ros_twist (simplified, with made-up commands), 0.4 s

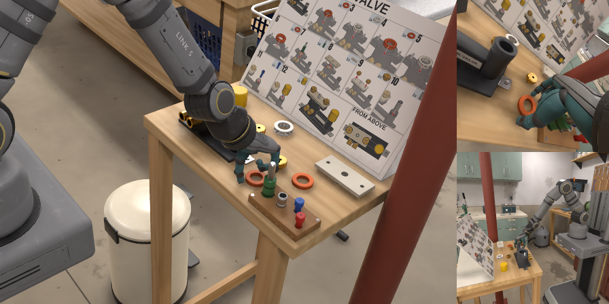R 502 -103 12, 0 0 -100, 94 -35 0, 33, tips 13 8 104, 13 70 106, 5 37 62. Base. Camera -52 -610 644, 54 57 -62, 77 -64 7

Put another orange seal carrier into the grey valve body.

twist: {linear: {x: 0.000, y: 0.000, z: 0.000}, angular: {x: 0.00, y: 0.00, z: 0.00}}
gripper: {position: 0.027}
thumb: {thumb_x: 0.000, thumb_y: 0.004, thumb_z: 0.000}
index: {index_x: 0.000, index_y: -0.004, index_z: 0.000}
middle: {middle_x: 0.000, middle_y: 0.000, middle_z: 0.000}
cmd_vel: {linear: {x: 0.000, y: 0.000}, angular: {z: 0.000}}
